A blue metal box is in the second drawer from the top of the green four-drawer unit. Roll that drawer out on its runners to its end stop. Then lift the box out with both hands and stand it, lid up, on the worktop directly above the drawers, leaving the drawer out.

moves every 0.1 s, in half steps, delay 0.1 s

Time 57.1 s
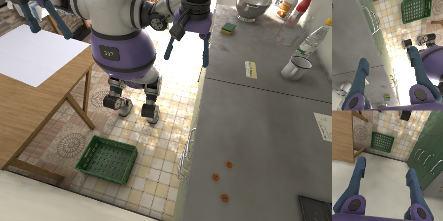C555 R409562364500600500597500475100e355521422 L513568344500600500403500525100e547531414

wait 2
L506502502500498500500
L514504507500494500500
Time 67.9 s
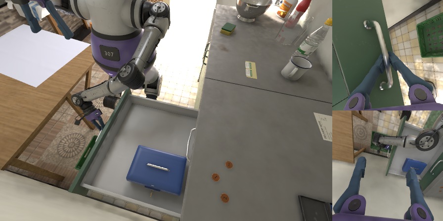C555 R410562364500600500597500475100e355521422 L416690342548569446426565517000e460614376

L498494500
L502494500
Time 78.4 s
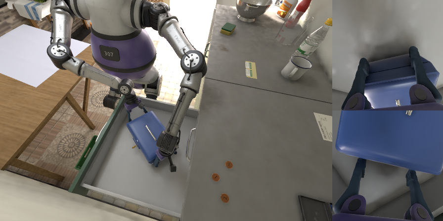C555 R462688363525590464418500443100e376610401 L501688307499600501418500443100e527594373

R506444488 L486448511
R506440488 L486444511
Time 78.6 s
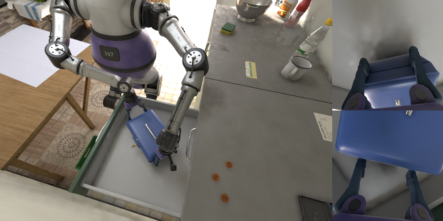C555 R462682363525590464418500443100e375606400 L501682307499600501418500443100e529590373

R506440488 L486446511
R507446486 L488452510
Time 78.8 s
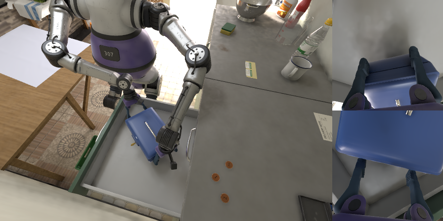C555 R462677363525590464418500443100e374603399 L501676308499600501418500443100e531588374

R505458486 L486462511
R504472488 L488478512
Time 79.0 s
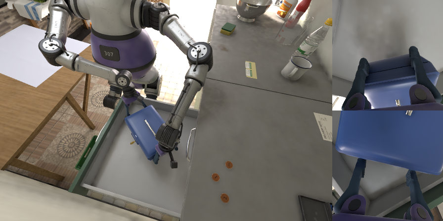C555 R462674363525590464418500443100e373602398 L501673307499600501418500443100e531587374

R506482488 L488490512
hold
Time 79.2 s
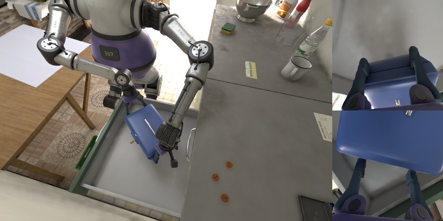C555 R462672363525590464418500443100e373601398 L501672308499600501418500443100e532586375

hold
R504478490494500496500 L485482513
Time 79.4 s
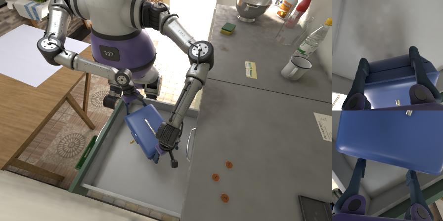C555 R463672363525590464418500443100e373601398 L501672308499600501418500443100e532586375

R504464494492500496500 L483468519
R504446498490502494500 L483450525e518470509
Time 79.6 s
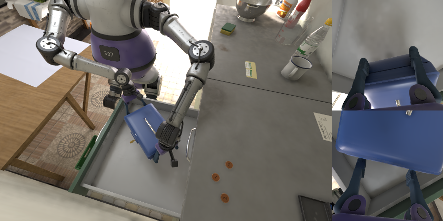C555 R462669364525589463418500443100e372599397 L501669308499600501418500443100e534584375

R506432502486500491500 L483436531e521464515
R502416504482498487500 L485418537504498502500e529458521
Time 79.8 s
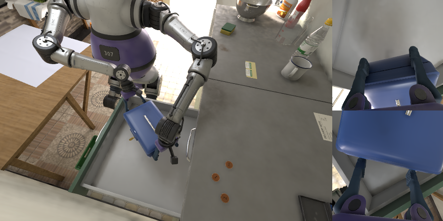C555 R462663365528587460418500443100e369596397 L501662310499600501418500443100e536580377

R498404506481494485500 L488408544504494502500
R494396502477488483500 L492400550504488504500
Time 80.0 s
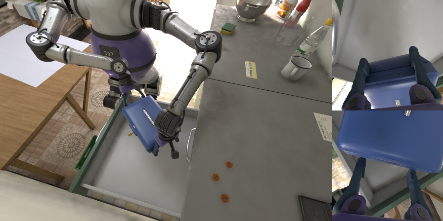C555 R461654368532584456419500441100e365592396 L501653313500600501419500441100e540576380

R492396500475484481500 L496398554504484504500
R490398498475482477500e440460502 L498400556504482504500
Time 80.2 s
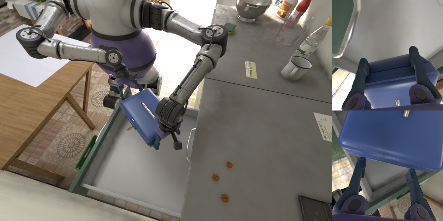C555 R459643369540577451423500436100e358588396 L502642318499600501423500436100e545573384

R490400496475480477500 L498402556504480504500e535468539
R494404494477478477500 L500406556504480504500
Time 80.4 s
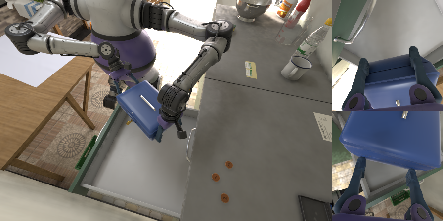C555 R458636370547572449427500432100e354586396 L503635321499600501427500432100e547572386

R500404492477478475500 L504408554502478504500
R514412491479478475500 L516414555502478504500
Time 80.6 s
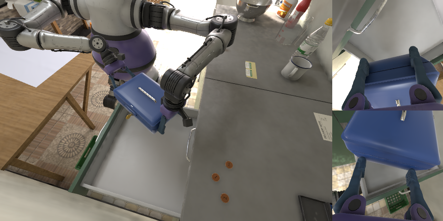C555 R456624371560561448434500424100e343582398 L506623327499600501435500424100e552568393

R533416487481478473500 L532418551504478504500
R557430484481478473500e506510498 L550432548502478506500
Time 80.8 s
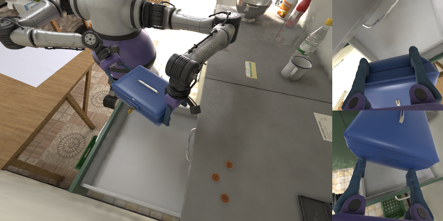C555 R458616371569552450441500419100e340582399 L511615332499600501442500419100e556567398

R575448477483478473500e532516491 L567448541502478504500
R589466471485478473500e552534488 L577468535502480504500
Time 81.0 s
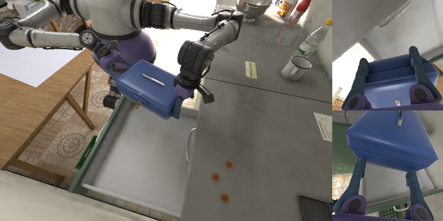C555 R464611369578543454449500414100e341584398 L521609335499600501449500414100e560569404

R597482470487480473500e562548488 L581484529502480504500
R603490470489480474500 L583490527500480504500
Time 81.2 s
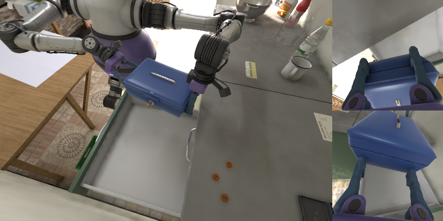C555 R470610367583536458455500411100e343586398 L529608337499600501455500411100e562570406

R605494470489482476500e588560493 L583494525500482504500
R609494474493486478500e598558498 L581496521500486504500
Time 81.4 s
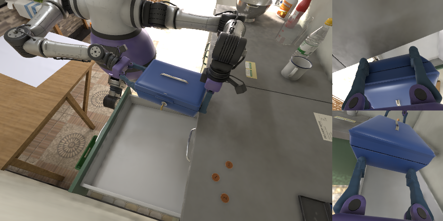C555 R482610363590524465464500407100e353594397 L543608340499600501464500407100e566575414

R609492478495488482500e604544502 L579494517500488504500
R607490482496494488500 L572492511500494504500
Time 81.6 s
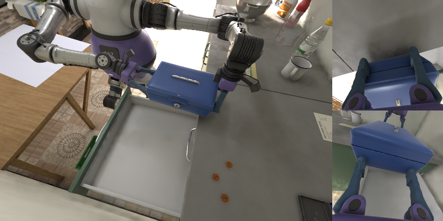C555 R489610362593519469468500405100e358596397 L551609341499600501468500405100e567576415

R600494490498498492500 L562494506500498504500
R584498493 L544500504
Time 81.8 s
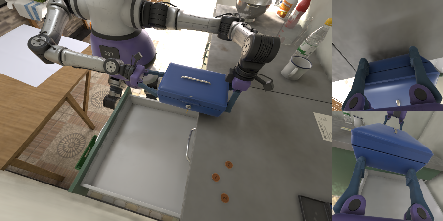C555 R501611360595515472472500404100e371598397 L563609341498600501472500404100e568578418

R566502497 L526504503
R546508498 L506510502
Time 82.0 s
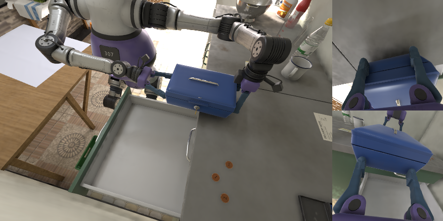C555 R506612359595514472472500404100e377598398 L569610341498600501472500404100e568578418

R530512499 L490516504
R524514499 L482520503
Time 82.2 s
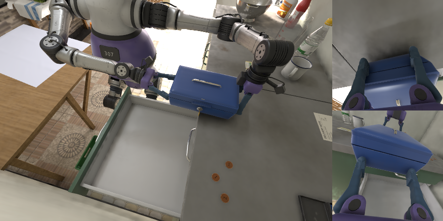C555 R507614359595514472472500404100e378599398 L570613341498600501472500404100e568579418

R522510499 L480516503
R520502499 L480506503
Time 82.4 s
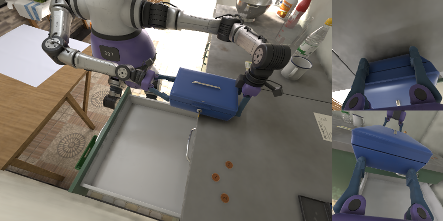C555 R507616359595514472472499404100e379600399 L570615341499600500472500404100e568579419

hold
hold
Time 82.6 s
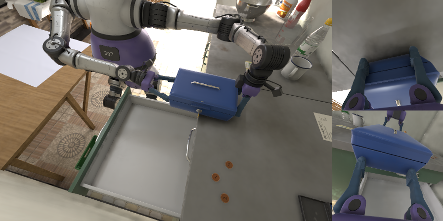C555 R507617360595514472472499404100e379602399 L570615341499600500472500404100e568579419

R524494497 L496504500
R526494497 L510504494
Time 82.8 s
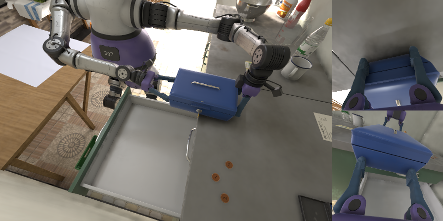C555 R507617360595514472471499404100e379602399 L570615341498600500472500404100e568579419

L520500493
L524492493500502500500
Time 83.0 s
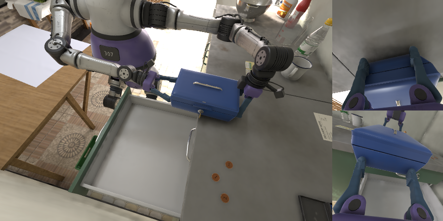C555 R509616359595514471471500404100e381602399 L572616340497600501471500404100e568579418

L520468495498500492500
R502498500 L508440498495500486500
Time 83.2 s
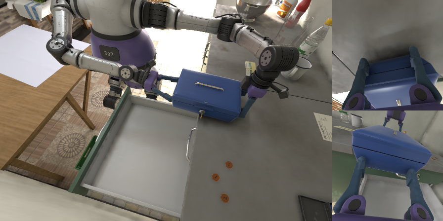C555 R511616359595514471470500404100e382602400 L575613339499600500471500404100e567578417

L496414502493500478500
L484410505491500472500
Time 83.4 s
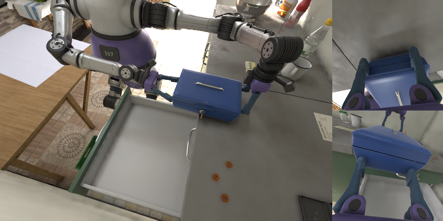C555 R511616359595514471470500404100e382602400 L575606340505600498471499404100e567577416

L455438512489500468500
L433474521491498466500
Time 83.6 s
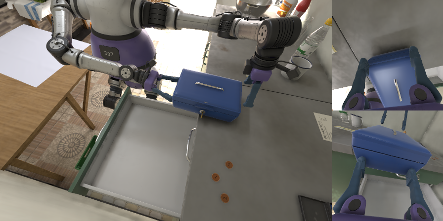C555 R511616359595514471470500404100e382601400 L572597340516598494470499404100e567576416

L441494520493498474500
L457500514495500484500
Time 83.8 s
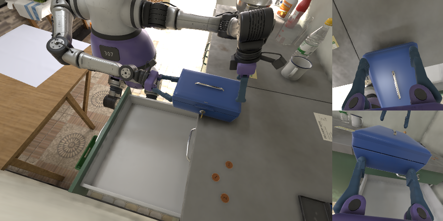C555 R511616359595514471470500404100e382601400 L563595343531595490471499404100e568577418

L466502511496500488500e500496500
Re500498500 L466502509498498488500e500482502
